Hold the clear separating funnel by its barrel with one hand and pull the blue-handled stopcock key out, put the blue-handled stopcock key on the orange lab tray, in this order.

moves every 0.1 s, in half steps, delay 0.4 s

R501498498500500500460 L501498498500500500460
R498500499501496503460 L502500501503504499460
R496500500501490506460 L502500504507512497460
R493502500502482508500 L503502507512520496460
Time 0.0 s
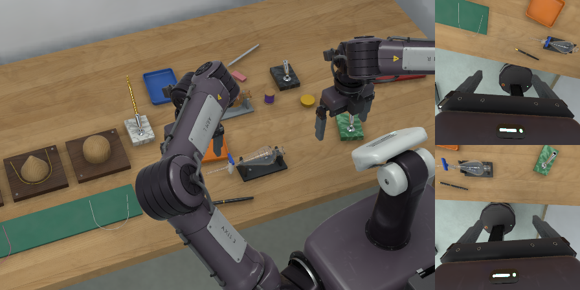C549 R578809532500600500587500550110e651734508 L494811505500600500587500550110e489735428

R488502500505476510460 L504506509516526493460
R487504499504474512472e516522519 L505508510519530493500
R486506500504474512500e517528525 L507510511519532493500e462530481
R486508503504474512500e515522517 L507510511519530493500e463534484
R483508504504474512500e515520514 L505510510519530493500e466534483
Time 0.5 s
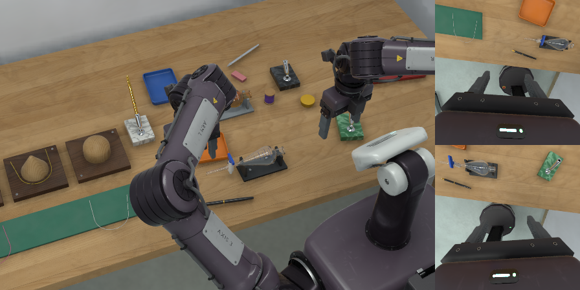C549 R576810532495600501581503559079e652735509 L494811506503600506592495540070e487736426

R483508501504474512500e512526522 L505508510520530494500e465538485
R481508500504474512500e510526522 L506508509519530496500e467536484
R479510503503474514500 L506508509518528494500
R476512504505474515500 L507508511519528493500
R472512504506474513500 L509510513520530494500
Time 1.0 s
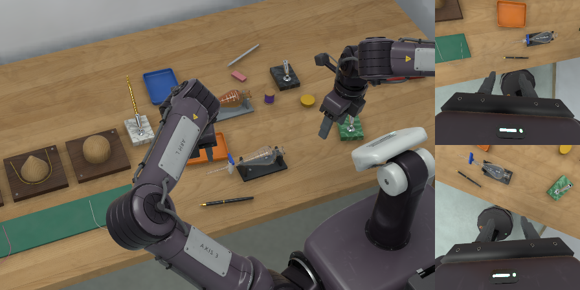C549 R572812533483599502563509577058e657741513 L495814510514597521598484510051e478743420

R468514501504474512500e492524524 L509510513520530494500
R465516504504474512500e489526526 L509510513520528494500
R461518506504474512500 L509512513520528494500
R456518506506474513500 L510514514520530494500
R452520505506474513500 L511514516520530494500
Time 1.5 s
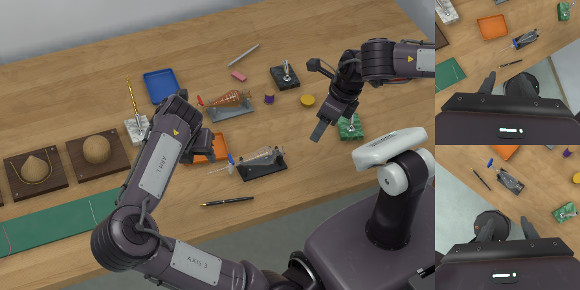C549 R565815534471596501540511591058e660747517 L497817514526591533596480479051e470752414

R448522508504474512500 L512516519519528493500
R447524509504474512500 L512520519519528493500
R447524509504474512500 L512522522520530494500
R446524507504474512500 L513524525520530494500
R446524507504474512500e459508517 L515528526519530493500
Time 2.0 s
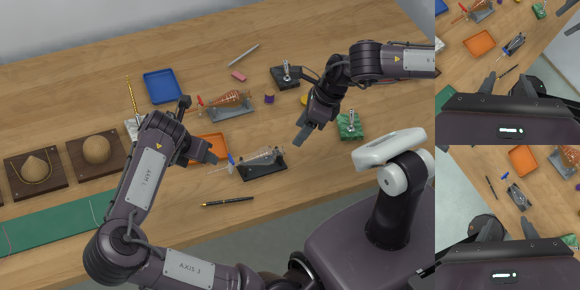C549 R551822537460592495513510599058e654752524 L500822519543581539583481447051e466760413

R448524508504474512500 L515532528519528493500
R448524508504474512500 L516534531519528493500
R451526507504474512500 L516538531520530491500
R455524507504476512500 L516536531519528493500
R459520505503478511500 L514534527516524493500
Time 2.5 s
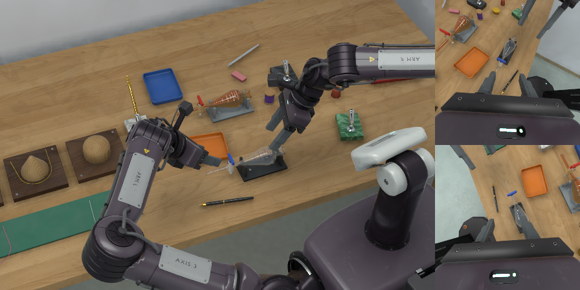C549 R537828539453588488489507599058e645754528 L503829525558572539565487425051e464765418

R467516503504482509500 L512528522513518494500
R477512502503488507500 L510522518512514496500
R486506500501494506500 L508512510
R496502500501498503500 L503504502503502499500
hold
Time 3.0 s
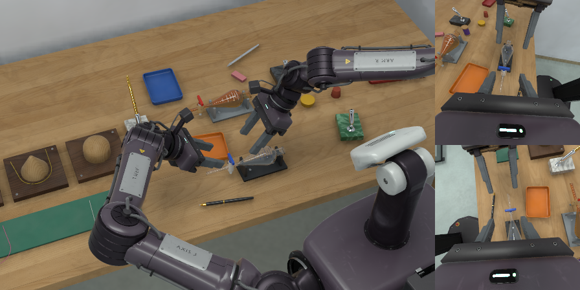C549 R524835541448583480466502594058e634759532 L506839534572561532543497410051e465772430

hold
hold
hold
hold
R504496498 L501496498
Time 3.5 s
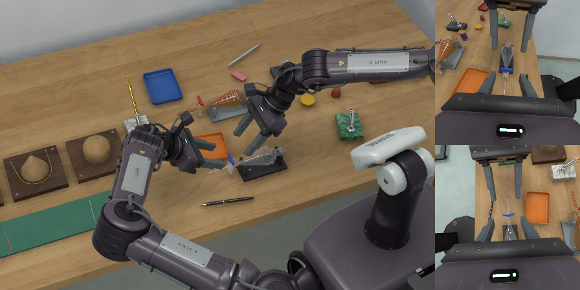C549 R521837542447582478462500592058e631761533 L507841536575558532539500408051e465775435

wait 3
L514520504500500500486
L526540511
L531552515
L531552515499500502500
L529548511
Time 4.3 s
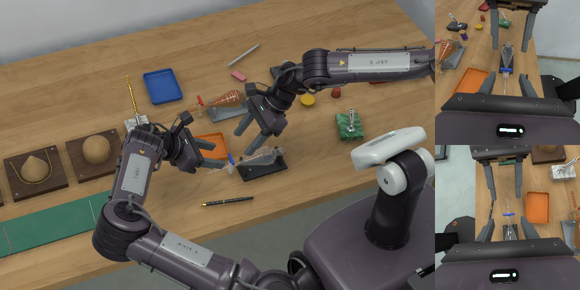C549 R522836542447582478462500592058e631761533 L507841536575558532539500408051e465775434

L524538508
L517528503500500500500
L512518503
L506508501
hold
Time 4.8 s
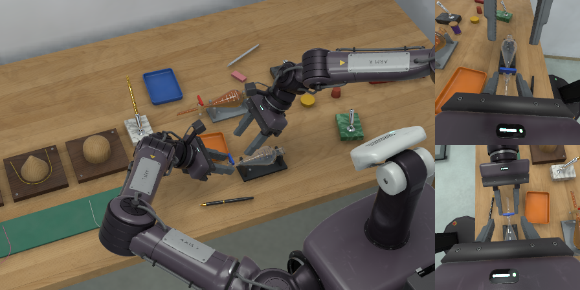C549 R521836542447582478462500592058e631761533 L515854540575559531538500408037e467782442

hold
hold
hold
R495510497500500500492 L501498498500500500462
R487522494
R483532494
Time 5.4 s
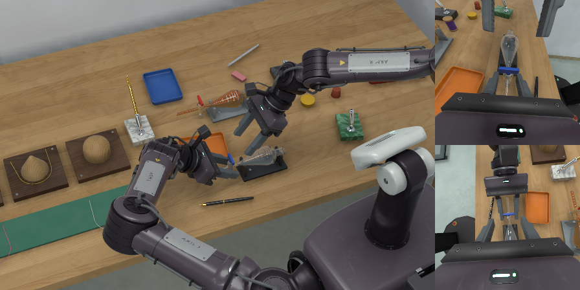C549 R522836542447582478462500592058e631761533 L517859541575559531538500408037e468784444

R481534493e471514505
R484532492e472514504
R485530490e476516504
R488526493
R490518494
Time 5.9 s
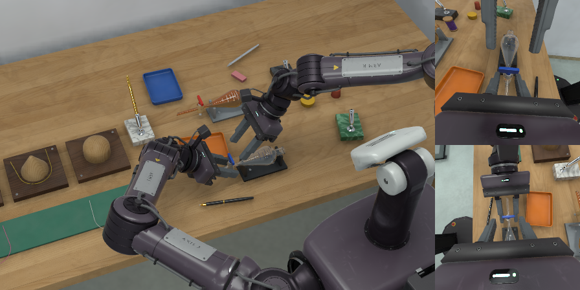C549 R518843541447582478462500592050e627763534 L517859541575559531538499408018e468784444

R493512496
R497508498
R499504497
hold
hold
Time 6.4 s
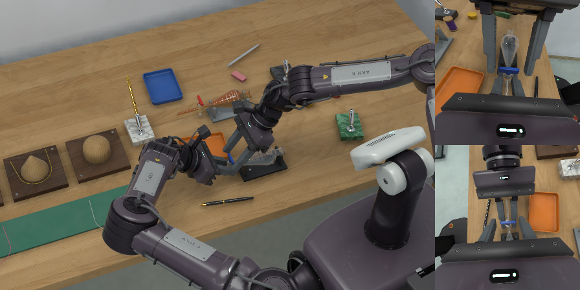C549 R514849539447582478462500592050e623766535 L517859541575559531538499408017e468784444

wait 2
R503498499500500500460
R503498499500500500460
R503498499500500500460
hold
R501498498500500500460
R502498497500500500490
R502498497499500502490
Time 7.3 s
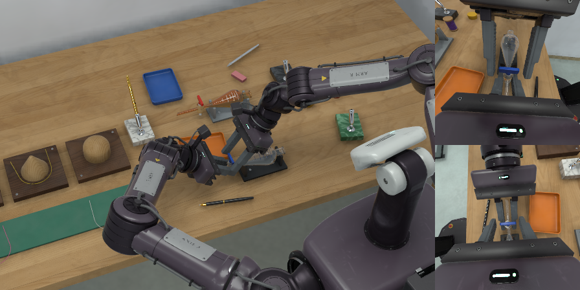C549 R514850539447582478462500592050e622767535 L517859541575559531538499408017e468784444

R502494497499500502490
R502490497500500500500
R502486497
R499478497
R501472498
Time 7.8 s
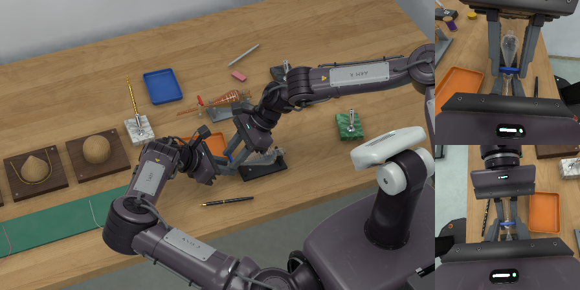C549 R514850539447582478462500592034e622767535 L517859541575559531538500408017e468784444

R501468498
R503462499
R503458499
R501458498e498480492
R501464498
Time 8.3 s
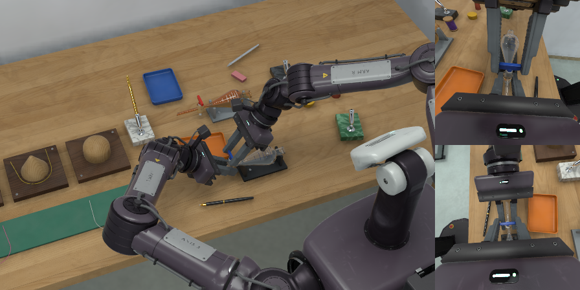C549 R514846539447582478462500592034e623765535 L517859541575559531538499408017e468784444

R501478498
hold
R503498499
hold
R503498499502498501500 L502498497500500500529
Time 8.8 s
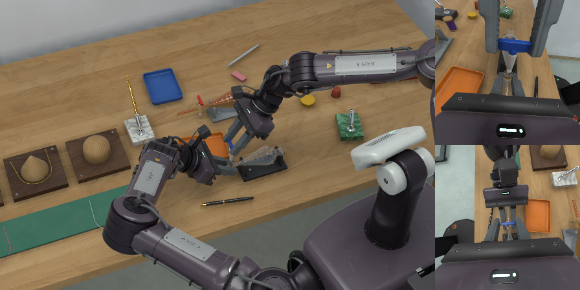C549 R514836539447582478462500592034e624760533 L517859541575559531538499408017e468784444

R502494501506492501500
R501492506512486503500
R500490507517480506500
R501490510520474506500
R500490512522472507500
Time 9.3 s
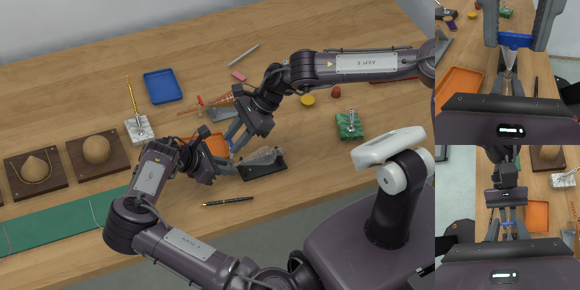C549 R514835539447582478461499592034e625760533 L517859541575559531538499408017e468784444

R500492512522472507500
R500494512522472507500
R500494512523472505500
R501494510523472505500 L497492498
R501494510522472507500 L490484494
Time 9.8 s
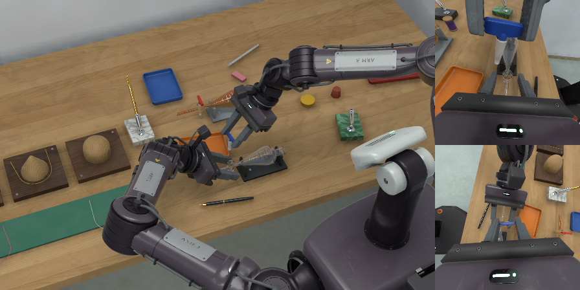C549 R513833542447583481442481579034e623757531 L517859540575559531538499408046e468784444

R501496510522472507500e493502500 L482472491
R501496510523472505500e492506502 L477462488
R502498508523474505500e492506502 L473456486503500499500
R500498507523474505500 L472458487
R499498506523472505500 L472458488504498498500
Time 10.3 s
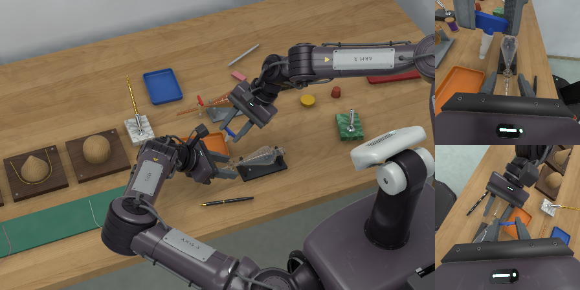C549 R513831546448584484425463555034e622753529 L515857540575559531538499408046e467783443

R499498506524472503500e492506502 L472458488504496498500
R501498506524472503500 L472458488505496496500
R503498507523472505500 L472458488505496496500
R501498506523472505500e493500500 L472458487505496496500
R500500504524472503500e492506502 L472456488505496496500
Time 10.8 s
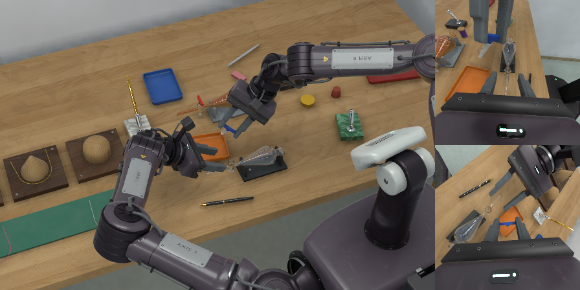C549 R512831548448585489416451520034e621753529 L507844536575557534540502408046e464778434

R500502504522472502500 L471460486505496496500
R500502504522472502500e492506502 L471462486504496498500
R500500504524472503500 L474464489504498498500
R501502506524474503500e493506503 L480468490504498498500
R500500504522474502500 L484474492504498498500
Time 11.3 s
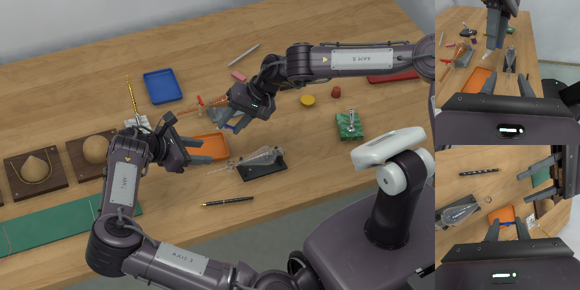C549 R512832550447585493416447489034e621753528 L499834534576553539544504410046e462777427

R500502504522472502500e494510506 L490482494503498499500
R498502503524472503500 L495490497
R500506504522472502500e493508503
R500506504522472502500e492512505
R497504505522472502500
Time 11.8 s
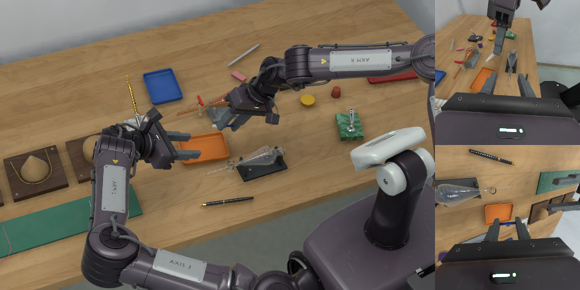C549 R511832551447585498424451457034e620753528 L492826531576550543546506411046e461776421

R497506505523472500500
R495506504523472500500e487506501
R495508504523472500500e489514507
R496512507523472500500e487514506
R492512509523472500500e484518507
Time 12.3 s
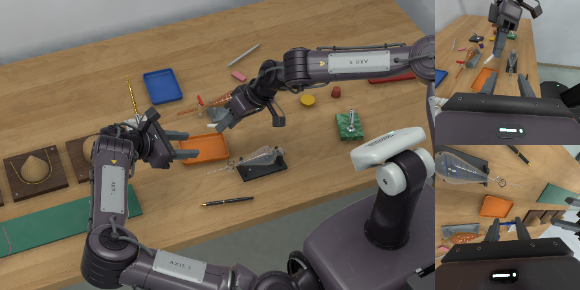C549 R510834553446584502441463428034e620754529 L492825531575550543546506412046e461775421

R489514510523472500500e482518506
R487520513523472498500e473516502
R486524519521472497500e467522503
R482530522517474496500e464532506
R481534523514476497500e460540508
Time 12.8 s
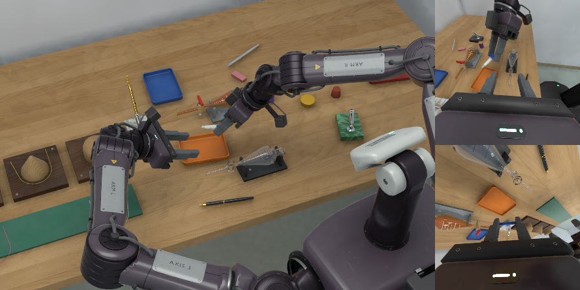C549 R507837555445583505463482409034e617756530 L492826531575550543546506412046e461775421

R483534520509480496500e462542507
R488528516507486497500e467534503
R495516508
hold
R504498500500500500500
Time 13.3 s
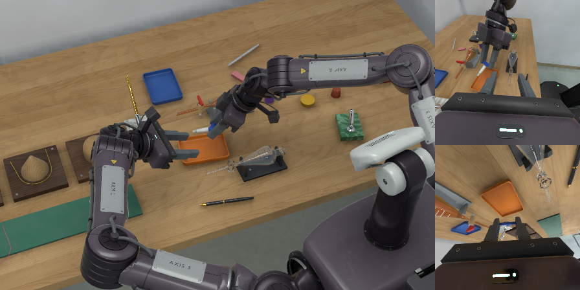C549 R501847561447584505489499401034e608765531 L492825531575550543546506412046e461775421

R504498500
hold
hold
hold
hold
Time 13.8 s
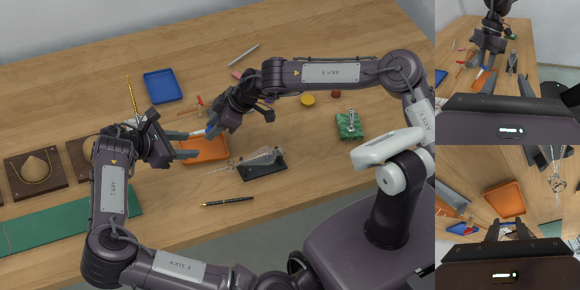C549 R500849563447585505491500400034e606767531 L492825531575550543546507412046e461775421

L504498498
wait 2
R500524500500500500505
R498550503
R498554503
R499542502
R504528498
R505518496
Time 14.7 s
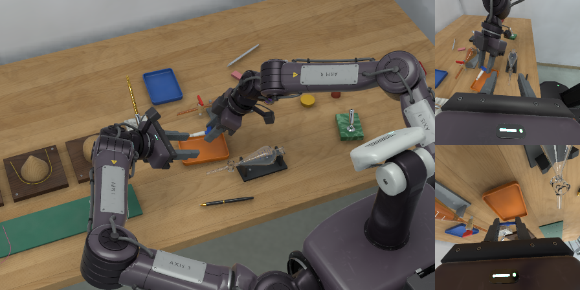C549 R500853563448585505491500400034e605768531 L492825531575550543546507412046e461775420

R507514497e499526506 L504498498
R508514498
R507512500500500500505
hold
hold
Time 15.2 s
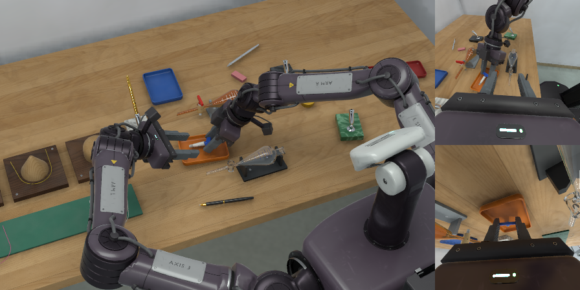C549 R499862563447585505491500400035e603774532 L492825531575550543546507412046e461775420

hold
hold
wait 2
R503500499498500499510
R503500499498500499508
hold
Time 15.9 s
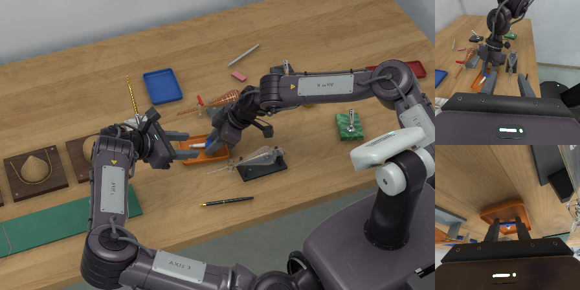C549 R500864563447584505491500400035e604777534 L492826531575550543546506412046e461775420

hold
R506486499
R508472498
R513450499
R517426496
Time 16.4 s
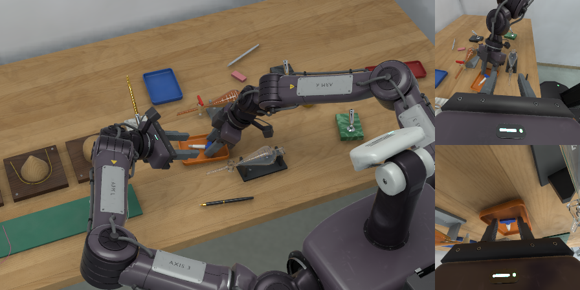C549 R500864563447585504491500400043e604777533 L492826531575550543546506412046e461775420

R521412497
R523408498
R518420497500500500500
R513442499
R510466499
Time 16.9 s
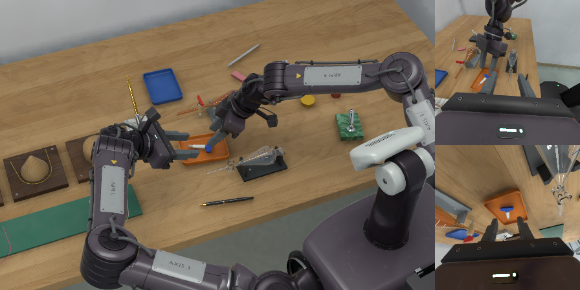C549 R503851563447585504491500400043e608771533 L492826531575550543546506412046e461775420

hold
hold
hold
hold
hold
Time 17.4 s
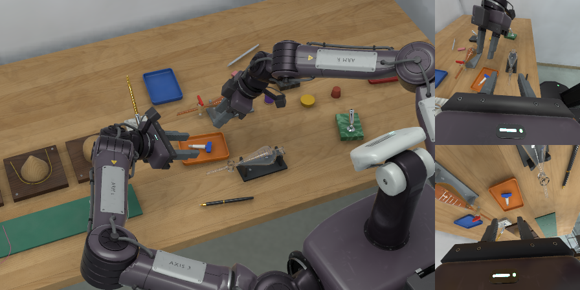C549 R506836563447585505491500400043e614761531 L492826531575550543546506412046e461775420

hold
hold
hold
hold
hold
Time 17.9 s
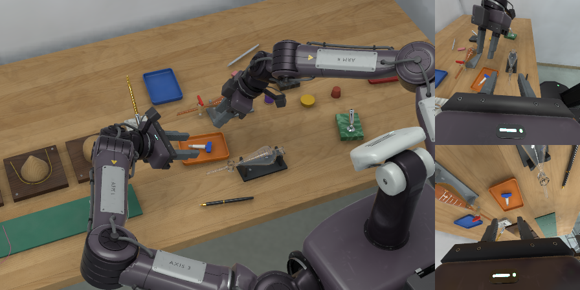C549 R506836563447585504491500400043e614761531 L492826531575550543546506412046e461775420

hold
hold
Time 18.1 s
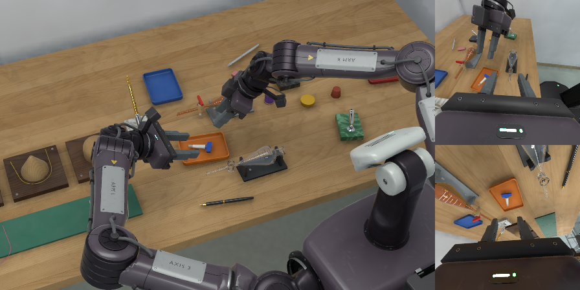C549 R506836563447585504491500400043e614761531 L492826531575550543546506412046e461775420

hold
hold
hold
hold
hold
R503498499
done
